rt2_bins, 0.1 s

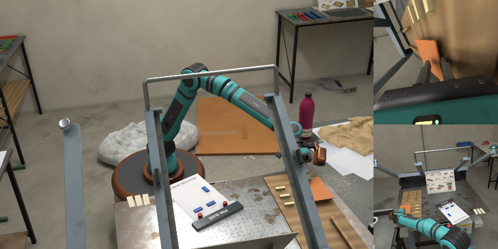R 1023 49 36, 71 -46 -53, -45 28 -85, 26. Base. Camera 1736 -1172 1090, -67 55 -49, 66 75 -6

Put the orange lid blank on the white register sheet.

0 128 128 128 128 128 128 224 128 128 128
